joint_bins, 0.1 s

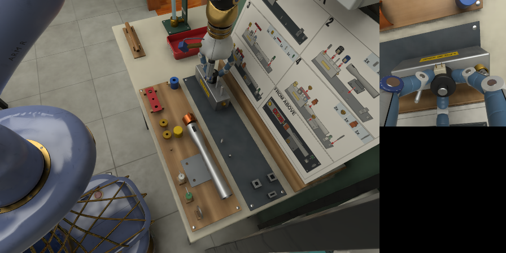R joints 5 49 11 78 -10 54 -28, 616 21 76, 0 0 -100, 81 59 0, 29, tips 0 -21 147, 19 11 146, -21 12 146. Torso joints 542. Base. Camera 278 -332 593, 29 40 -87, 82 -57 2

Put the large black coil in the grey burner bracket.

128 128 128 128 128 128 128 61 128 126 128 130 129 128 127 129 128 128 128 128 128
